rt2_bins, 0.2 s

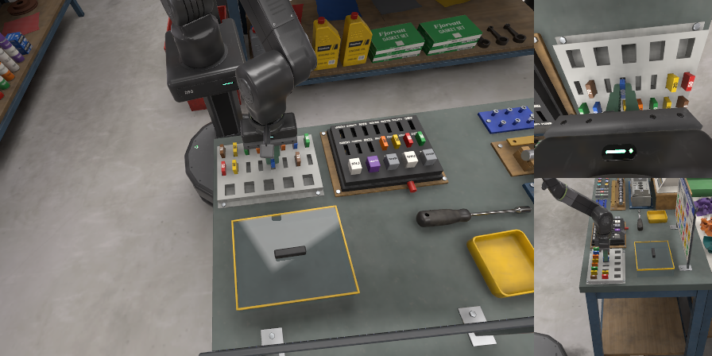R 546 127 42, 0 0 -100, -12 -99 0, 8. Base. Camera 926 81 588, -52 3 -86, 21 97 -9

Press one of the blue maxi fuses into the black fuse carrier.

0 128 130 151 128 128 128 255 128 128 128
